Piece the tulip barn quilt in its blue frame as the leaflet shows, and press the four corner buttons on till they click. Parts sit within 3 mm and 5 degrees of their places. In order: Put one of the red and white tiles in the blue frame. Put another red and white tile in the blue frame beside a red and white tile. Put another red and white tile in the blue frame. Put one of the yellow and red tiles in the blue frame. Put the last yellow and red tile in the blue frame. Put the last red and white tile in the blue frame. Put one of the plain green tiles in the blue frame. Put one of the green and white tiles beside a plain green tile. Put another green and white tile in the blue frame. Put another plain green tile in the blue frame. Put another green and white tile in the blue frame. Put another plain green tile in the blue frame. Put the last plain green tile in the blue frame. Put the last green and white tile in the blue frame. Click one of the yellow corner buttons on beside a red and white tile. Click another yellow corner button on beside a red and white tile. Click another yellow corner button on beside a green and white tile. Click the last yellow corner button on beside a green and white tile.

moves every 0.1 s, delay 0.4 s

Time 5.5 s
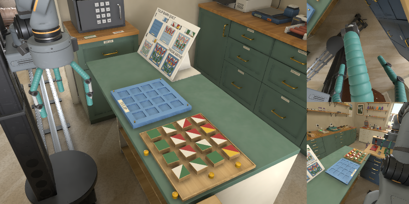C536 R436604394500600500543500410128e408511441

hold
B500498502
B500492509
B500483517
B500474526
B500466534
B498458541
B496452547
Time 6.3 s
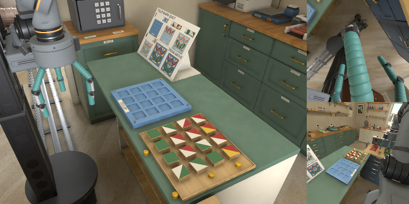C536 R439604394500600500545500411128e409511441

B495446553
B492441557
B488438561
B485435564
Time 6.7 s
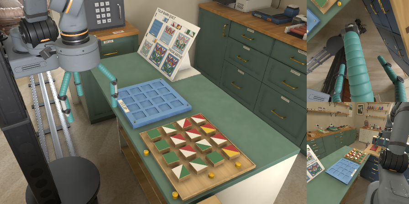C536 R457604389500600500555500416128e421510433

B482434565
B478436565
B475438564
B473441562
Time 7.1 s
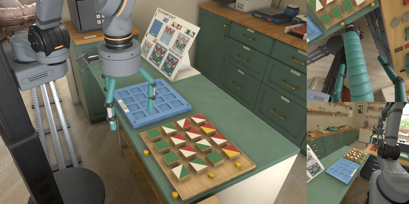C536 R483604383500600500569500427128e440510421

B472446559
B473452554
B473458549
B475465543
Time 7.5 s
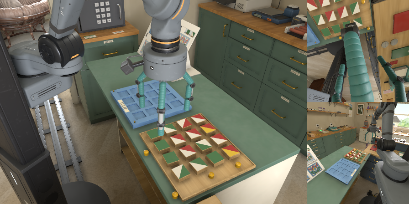C536 R509604378500600500582500442128e459511408

B478471536
B482478529
B487484521
B493491512
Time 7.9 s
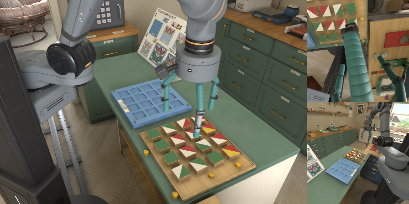C536 R526604377500600500590500457128e473511397

hold
hold
hold
hold
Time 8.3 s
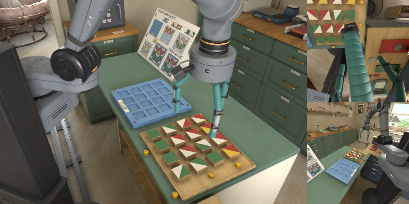C536 R533604377500600500593500464128e480511393

hold
R500501500
R500505500e500505500
R500512500e500512500
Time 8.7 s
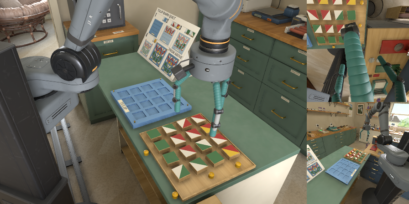C536 R533604377500600500593500464128e480511392

R500519500e500518500
R500524500e501521500
R500525500e501522500
R500523500e501521500
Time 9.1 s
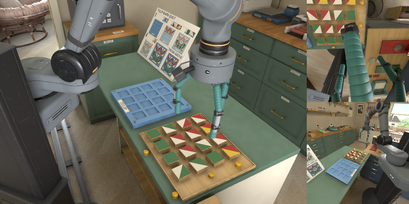C536 R533606377500600500593500464128e480511392

R500520500e500520500
R500519500e499520500
R500520500e499520500
R500519500e500520500
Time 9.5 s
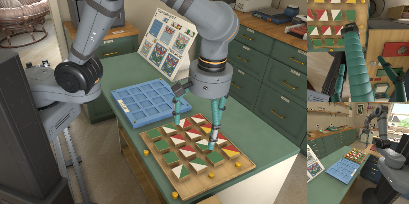C536 R533617377500600500593500464128e481520392

R500519500e500520500
R500520500e500520500
R500518500e499520500
R500512500e498518500
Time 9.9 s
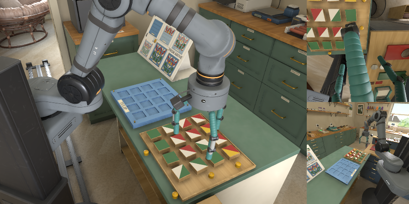C536 R533626377500600500593500464128e481529392

hold
hold
hold
hold
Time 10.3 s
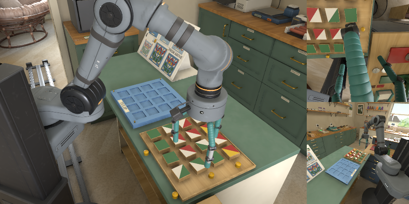C536 R533634377500600500593500464128e481538392

hold
R503500505500502500460
R508501511500504500460
R515506521500506500460
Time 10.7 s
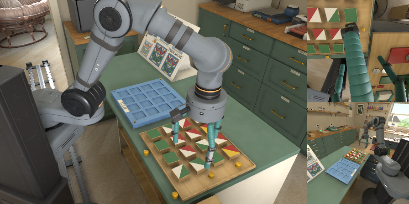C536 R533634377500600500593500464128e480540392

R521511529500509500460
R525515535500512500460
R528518537500513499460
R528521538500513499464
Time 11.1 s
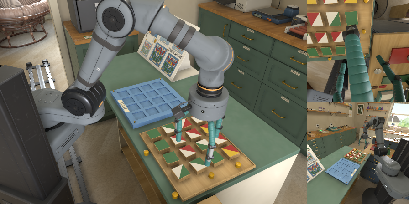C536 R535634380500600500592500460117e482541393

R527523538500513499500
R526523536500512499500
R524522532501511499500
R517518523501508499500
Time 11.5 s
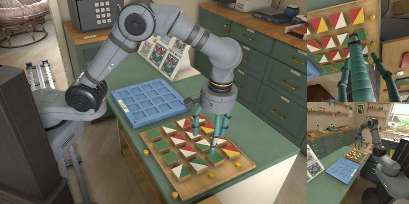C536 R547641396499600500583500444082e491546401

R510514513500505499500
R505508506
R502503501
R501502500501500499500
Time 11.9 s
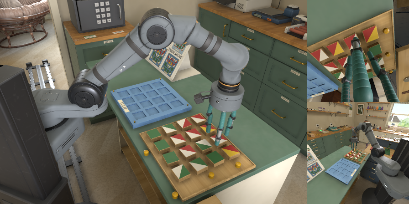C536 R557651410499600500572501430059e503556410

hold
hold
hold
R500503499
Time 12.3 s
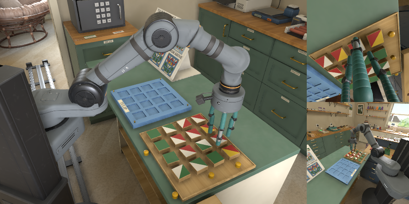C536 R559654413499600500570500428059e505559413

R500507499500499500500
R501511499
R501512500
R500508500
R499504500500500499485
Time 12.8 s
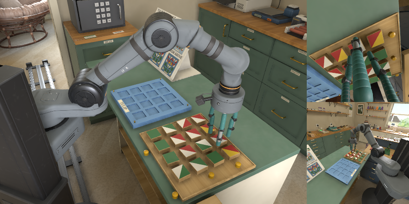C536 R559655413500600500570500428059e505559413

hold
hold
hold
hold
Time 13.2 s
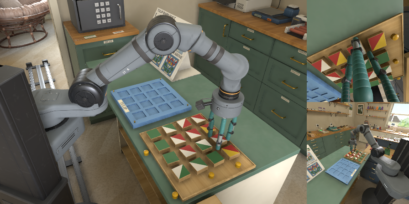C536 R560659412500600500570500429059e507561412

hold
R500498500
R500489500
R500479501
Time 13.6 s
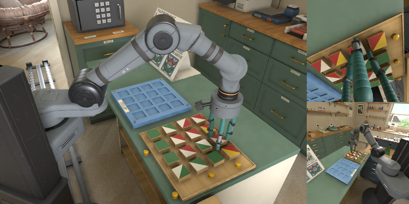C536 R559660412501600500570500429054e506560412

R497479506500497500500
R493484514500494501500
R486489526499489501500
R480492537499484500500
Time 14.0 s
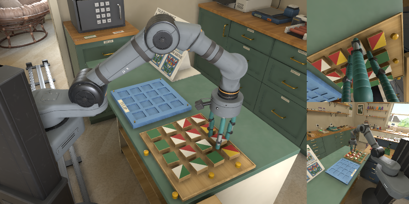C536 R559658412501600500570500429054e506559412

R476495544500481500500
R474497547500480501500
R473499548500479501500
R473500548500478501500
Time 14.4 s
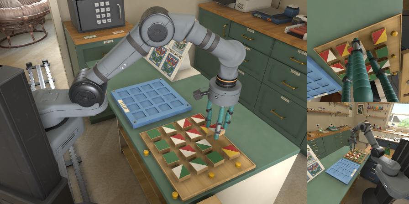C536 R556650419500600500576500436054e502555416

R473500548500479501500
R473500548500479501500
R474500548500479500500
R474500548501479500500
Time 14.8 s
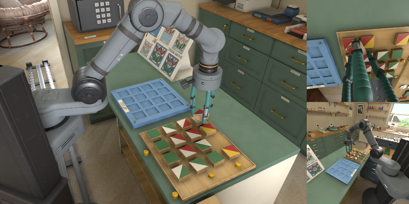C536 R545649439501600500593499462054e494549427

R473500548501479501500
R473500548500479500500
R473500548500479500500
R473500549500479500500
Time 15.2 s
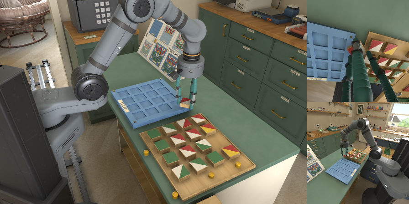C536 R534649460501600499600499494054e487546439

R474501548501479501500
R474501547501479501500
R476502545501480500500
R478504540500482499500
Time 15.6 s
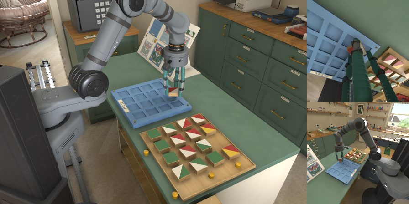C536 R522649481501600499596500527054e481546451

R484505529500487500500
R490505518501493500500
R496505508501497500500
R499503501
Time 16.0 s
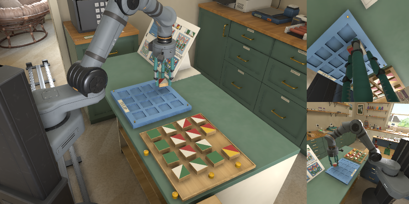C536 R511649502500600500583500555054e476549464

hold
R501501500
hold
hold
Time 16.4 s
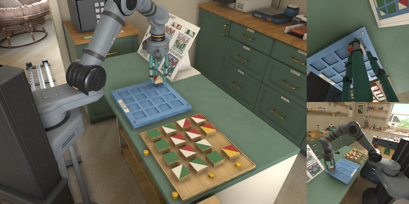C536 R506652511500600499575500566054e473552470

hold
hold
R502505498
R503510498500501500500
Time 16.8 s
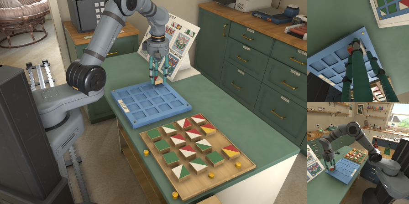C536 R506652511500600500575500566054e474552470

R502510498
R501506499501501500500
R500503500
R500503500500500500500
hold
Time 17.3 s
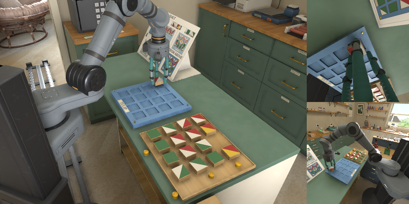C536 R506654511500600500575500566054e475553471

hold
hold
hold
R500501500
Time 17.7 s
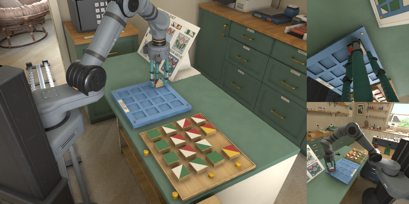C536 R507656511500600500576500565054e475553471

R500502500
R500503500
hold
hold
hold
R500502500
R500501500
R500502500
R500503500
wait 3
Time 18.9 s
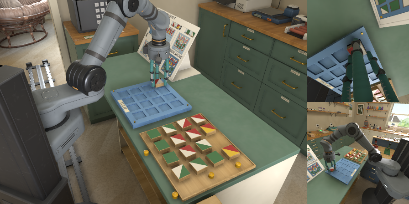C536 R507656511500600500576500565054e475553471

R500502500
hold
hold
R500503500
hold
R500504500
hold
hold
R500502500500501501500
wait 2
R500503500
hold
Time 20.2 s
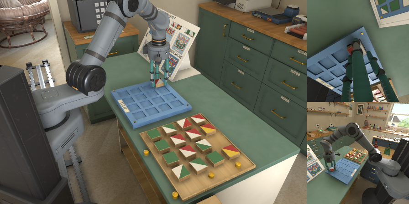C536 R507656511501600500576499565054e475553471

hold
R500504500
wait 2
R499502500
R499501500500499501500
R499502500
R499503500
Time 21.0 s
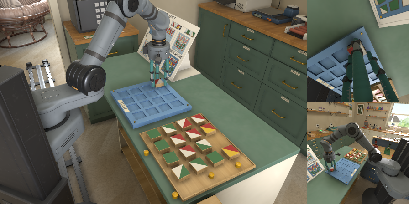C536 R507656511501600500576499564054e475553471

hold
hold
hold
R499501501
